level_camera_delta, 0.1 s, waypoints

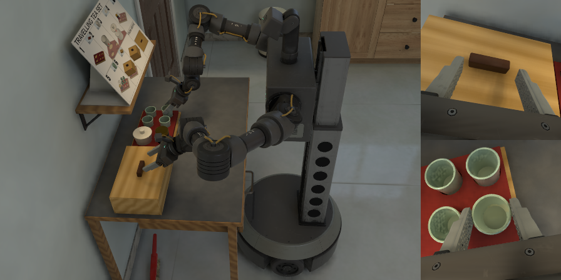R -280 1253 1582, -64 77 6, 9 0 100, 51. L -307 1169 1156, -82 57 8, 10 0 100, 72. Base. Camera 2083, -4 68 73, 100 6 0

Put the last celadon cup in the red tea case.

R500505500500500500498 L500500501500500499500 B500500501
